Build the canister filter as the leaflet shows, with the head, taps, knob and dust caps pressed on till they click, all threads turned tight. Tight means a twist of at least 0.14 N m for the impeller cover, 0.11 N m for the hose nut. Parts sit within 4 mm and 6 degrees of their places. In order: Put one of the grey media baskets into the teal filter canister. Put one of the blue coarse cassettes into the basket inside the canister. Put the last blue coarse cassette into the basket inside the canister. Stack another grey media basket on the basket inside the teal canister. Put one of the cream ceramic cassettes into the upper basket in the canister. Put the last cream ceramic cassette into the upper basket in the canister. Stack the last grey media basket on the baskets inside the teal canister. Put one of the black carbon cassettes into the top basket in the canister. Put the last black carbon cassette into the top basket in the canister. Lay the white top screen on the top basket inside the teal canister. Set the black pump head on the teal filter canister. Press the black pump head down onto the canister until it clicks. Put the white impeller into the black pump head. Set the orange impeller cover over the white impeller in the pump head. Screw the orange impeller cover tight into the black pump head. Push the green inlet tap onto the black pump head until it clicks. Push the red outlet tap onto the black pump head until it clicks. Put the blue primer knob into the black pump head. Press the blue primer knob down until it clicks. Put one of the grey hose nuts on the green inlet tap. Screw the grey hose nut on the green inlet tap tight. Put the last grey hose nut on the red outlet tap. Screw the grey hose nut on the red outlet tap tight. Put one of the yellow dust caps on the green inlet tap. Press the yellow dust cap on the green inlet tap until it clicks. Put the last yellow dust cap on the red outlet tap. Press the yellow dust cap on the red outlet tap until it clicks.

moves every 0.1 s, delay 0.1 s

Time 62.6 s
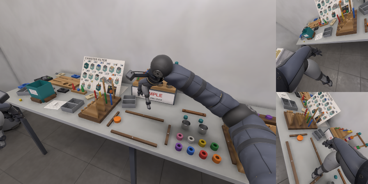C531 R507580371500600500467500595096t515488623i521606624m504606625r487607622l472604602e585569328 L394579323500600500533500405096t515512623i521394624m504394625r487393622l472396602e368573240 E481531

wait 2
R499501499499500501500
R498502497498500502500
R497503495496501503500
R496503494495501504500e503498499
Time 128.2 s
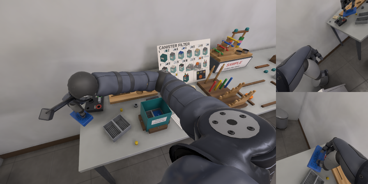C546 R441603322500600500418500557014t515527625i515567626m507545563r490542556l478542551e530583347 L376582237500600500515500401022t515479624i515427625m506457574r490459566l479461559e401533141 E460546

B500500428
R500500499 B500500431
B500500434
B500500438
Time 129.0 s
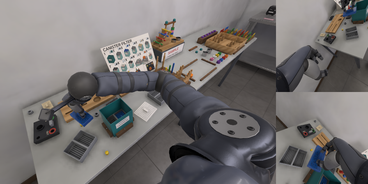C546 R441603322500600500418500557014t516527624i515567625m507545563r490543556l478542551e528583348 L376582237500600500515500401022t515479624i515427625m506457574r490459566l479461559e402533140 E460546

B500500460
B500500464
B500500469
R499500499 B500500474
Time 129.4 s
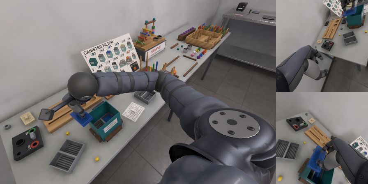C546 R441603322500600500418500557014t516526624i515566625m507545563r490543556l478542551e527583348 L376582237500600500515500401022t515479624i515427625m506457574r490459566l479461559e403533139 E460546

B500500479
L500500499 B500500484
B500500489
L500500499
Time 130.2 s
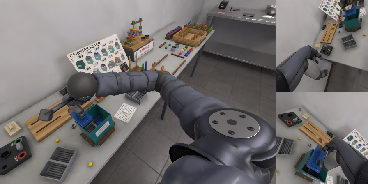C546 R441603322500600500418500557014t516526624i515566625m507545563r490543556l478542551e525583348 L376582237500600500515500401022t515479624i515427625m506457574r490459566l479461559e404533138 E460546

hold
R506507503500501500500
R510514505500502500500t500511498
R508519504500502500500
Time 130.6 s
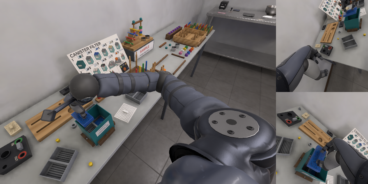C546 R443606323500600500418500558014t516526624i515566625m507545563r490543556l478542551e529584348 L376582237500600500515500401022t515479624i515427625m506457574r490459566l479461559e404533138 E460546

R503519502
R500512500
hold
R500500500
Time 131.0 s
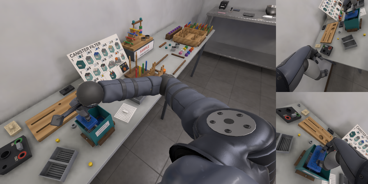C546 R443611323500600500419500559014t515526625i515566625m507545563r490543556l478542551e531587347 L376582237500600500515500401022t515479624i515427625m506457574r490459566l479461559e404533137 E460546

hold
hold
hold
R500505500499499501500
R500510500499499502500
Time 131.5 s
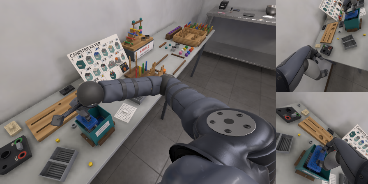C546 R443611323500600500419500558014t515526625i515566625m507545563r490543556l478542551e532588347 L376582237500600500515500401022t515479624i515427625m506457574r490459566l479461559e404533137 E460546

R500509501
R500507500
R500508500
R500512500
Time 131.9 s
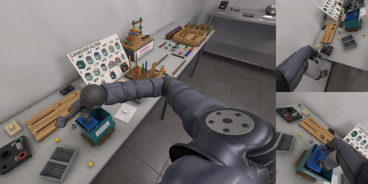C546 R443616323499600499418499558014t515526625i515566625m507545563r490543556l478542551e533590346 L376582237500600500515500401022t515479624i515427625m506457574r490459566l479461559e404533137 E460546

R500523500
R500534500
R500538500
R501536500500499501500e510512493
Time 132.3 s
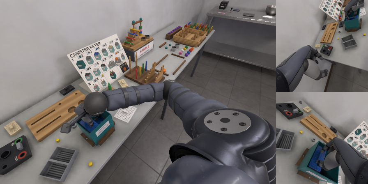C546 R443627323499600499418499558014t515526625i515566625m507545563r490543556l478542551e537595343 L376582237500600500515500401022t515479624i515427625m506457574r490459566l479461559e404533138 E460546

R501525500e507506496
R500512500
R500509500
R500511500
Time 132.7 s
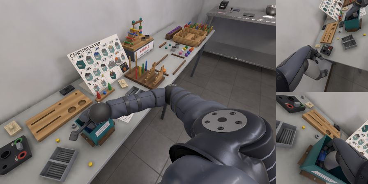C546 R443637323498600499418499557014t515526625i515566625m507545563r490543556l478542551e539598342 L376582237500600500515500401022t515479624i515427625m506457574r490459566l479461559e404533137 E460546

R500516500
R500519500
R500515500
R500508500
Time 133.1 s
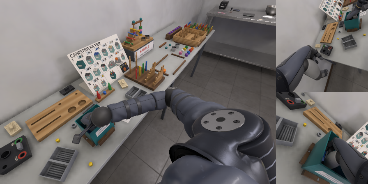C546 R443644323498600499418499557014t515526625i515566625m507545563r490543556l478542551e540601340 L376582237500600500515500401022t515479624i515427625m506457574r490459566l479461559e404533137 E460546

hold
R501501500
hold
hold
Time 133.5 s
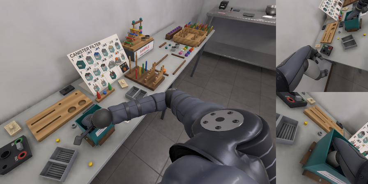C546 R443645323498600499418499557014t515526625i515566626m507545563r490543556l478542551e540601340 L376582237500600500515500401022t515479624i515427625m506457574r490459566l479461559e404533138 E460546

Rt500509498i501491498 Lt500496500i500503500
Rt500503499i500497499 Li500504500
R500500500t500499500i500501500 Lt500496500
R500498500t500498500i500502500 L501500501t500496500i500504500
R500488500t500496500i500503500 L506507508500501500500i500504500
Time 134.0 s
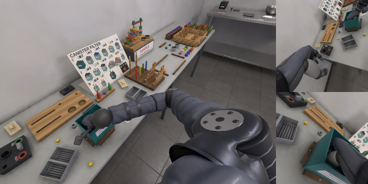C546 R443645323498600499418499557017t515525625i515568626m507545563r490543556l478542551e540601340 L376582237500600500515500401015t515475624i515431625m506457574r490459566l479461559e404533138 E460546

R500476500t500496500i500504500 L513515516500503500500t500499500i500501500
R500465500t500496500i500504500m500499505r500498503l501498502e494486509 L519522523500505500500t500495499i500506499m500500499r500500498l500500499
R500457500m500498507r500497504l500499503e491481511 L523527529500505500500t500499500i500501500m500500501r500501500l500501500
R499452500m500498508r500499505l501498505e489480511 L525530532500506500500t500496499i500505499m500500499r500500499l500500499
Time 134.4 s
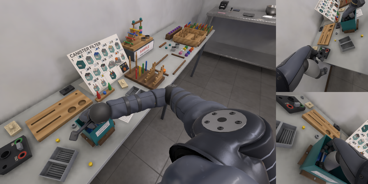C546 R443631323498600499418498557022t515521625i515573626m507544567r490541558l478541553e538595343 L384592246500600500509500400009t515471624i516436625m506457573r490459565l479461559e395541143 E460546

R501451501m499500506r500499503l500499503e490480511 L526531533500506500500t500501500i499500500m500500501r500500501l500500501
R511456505500499500500m499501504r500500502l501498503 L527531533500506500500t500496499i500504499m500500499r500500499l500500499
R522462510500498499500r500500502l501499503 L527530533500506501500t500501500i500499500m500500501r500500501l500500501
R533471514500496499500r500500502 L528530533500506501500t501496499i501504499m500500499r500500499l500500499
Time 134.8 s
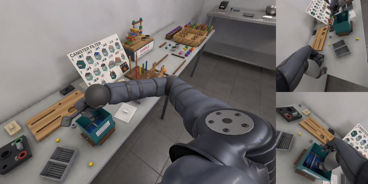C546 R448611326498600500417499556023t515520625i515573626m506544573r490540562l479539557e539586348 L395605261500600500500500400007t515469623i515438624m506457573r490460565l479461559e385566158 E460546

R541479517500495500500t500501500m500500501r500500502 L528530534500506500500t500503501i500497501m500500501r500500501l500500501
R544483519499495500500r500500502l500500501 L528531534501506500500
R543483519499495499500r500500502l500500501 L527531533501506501500
R542483518500495499500r500500502 L526531532500506501500
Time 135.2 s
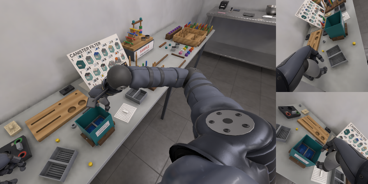C546 R466603333498600499413499550022t515521625i515573626m506543574r490540565l479539559e561578348 L407619275500600500491500400010t515471624i516435625m506457574r490460566l478461560e382587176 E460546

R542483518500495500500 L525530531500506500500
R543483519500496500500 L522531527500505500500e508525529
R544483519500496499500 L518532520500504500500e509519520
R543483518500495499500 L510529511
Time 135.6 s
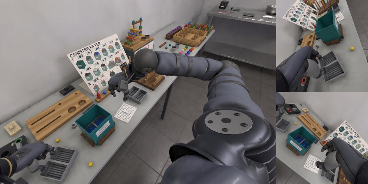C546 R485595341499600500410499543022t515521625i515573626m506543574r490540566l479539559e586565340 L416633287500600499483499401011t515472624i516435625m506457574r490460566l478461560e386599189 E460546

R542483518500495499500 L503524503501501500500
R542483518500495500500 L499514499
R542483518500495500500
R540484517500496499500e527472465
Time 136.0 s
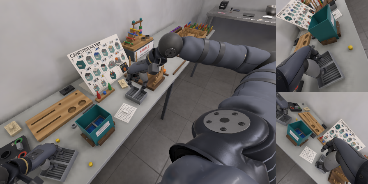C546 R504588350499600500407499536022t515521625i515573626m506543574r490540566l479539559e604548324 L417640288500600500482500402011t515472624i516435625m506457574r490460566l478461560e388601189 E460546

R536486515500496499500e519482471
R528490512500497500500
R520492509500498500500
R511496505
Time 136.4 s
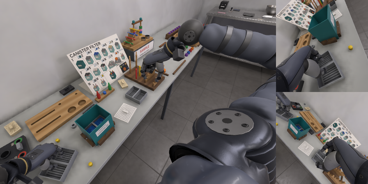C546 R516582355499600500405499532022t515521625i515573626m506543574r490540566l479539559e611542314 L417639288500600500482500402011t515472624i516435625m506457574r490460566l478461560e387601189 E460546

R504499502 L500500500
hold
hold
L500509500
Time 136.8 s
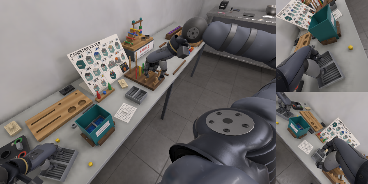C546 R517582356500600500405500532022t515521625i515573626m506543574r490540566l479539559e611541313 L417639288500600500482500402011t515472624i516435625m506457574r490460566l478461560e388601189 E460546

L500518500
L500519500
L500514500
L500507500
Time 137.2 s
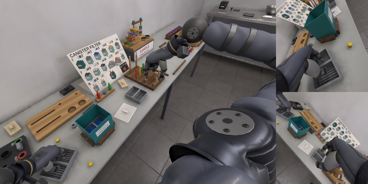C546 R517582356500600500405500532022t515521625i515573626m506543574r490540566l479539559e611541313 L417647288500600500482500402011t515472624i516435625m506457574r490460566l478461560e389603188 E460546

hold
L500500500
hold
Lt500496500i500504500
Lt500495500
Li500505500
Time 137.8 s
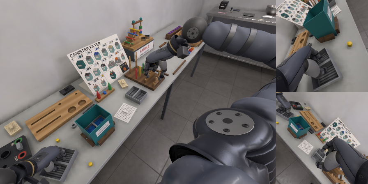C546 R517582356500600500405500532022t515521625i515573626m506543574r490540566l479539559e611541313 L417647288500600500482500402008t515470624i516437625m506457574r490460566l478461560e389604188 E460546

Lt500496500i500505500
Lt500497500i500505500
Lt500497500i501505500
Lt500496500i501505500
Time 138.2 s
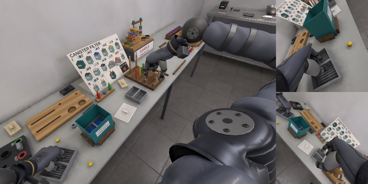C546 R517582356500600500405500532022t515521625i515573626m506543574r490540566l479539559e611541313 L417647288500600500482500402001t515466624i516443626m506457574r490460566l478461560e389604188 E460546

Lt500496500i501505500
Lt500497499i500504498
Lt501491497i502510496m500500498r500500498l501500498
Lt502485494i503516493m500500497r500500497
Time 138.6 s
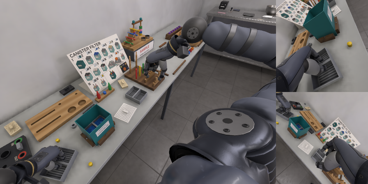C546 R517582356500600500405500532022t515521625i515573626m506543574r490540566l479539559e611541313 L417647288500600500482500402000t515465625i516445626m506457574r490460566l478461560e389604188 E460546

Lt502484493i503516493m500500497l501499497
L500498500t501483494i502517493m500500497r500500497l501500497
L500488500m500500497r500500497
L501476501m500500497l500500498
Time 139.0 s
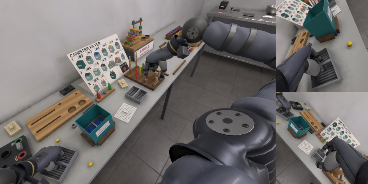C546 R517582356500600500405500532022t515521625i515573626m506543574r490540566l479539559e611541313 L417646288500600500482500402000t515463624i516446625m507457570r490460563l479461556e389603188 E460546

L502465502t503484494m500500497r500500497l500500498
L503457504500501500500
L507454508500503500500m500500497r500500497l500499498
L511454513500505500500
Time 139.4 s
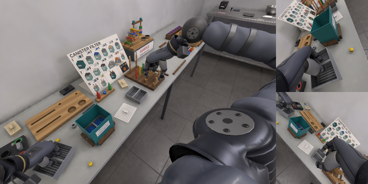C546 R517582356500600500405500532022t515521625i515573626m506543574r490540566l479539559e611541313 L418630290500600500481500402000t515463624i516446625m507457567r491460559l479461554e385599194 E460546

L515457518500506500500m500500497r499499498l500499498
L519462524500508500500
L524470529499510500500
L528477533499511500500i503516493m500499499r500499499l500499499
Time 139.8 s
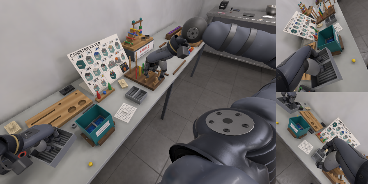C546 R517582356500600500405500532022t515521625i515573626m506543574r490540566l479539559e611541313 L426613299500600500471500404000t515463624i516446625m507457564r490459557l479459552e384595213 E460546

L530484536500512500500
L530488537501513500500
L531490536501513500500m500499499r500499499
L530492536501512500500
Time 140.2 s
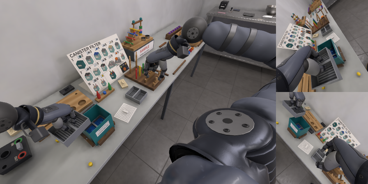C546 R517582356500600500405500532022t515521625i515573626m506543574r490540566l479539559e611541313 L439606314500600500453500412000t515463624i516446625m507456563r490458557l478459551e390592235 E460546

L527499532500510500500
L522507525500508500500
L512514514501505500500
L503518505
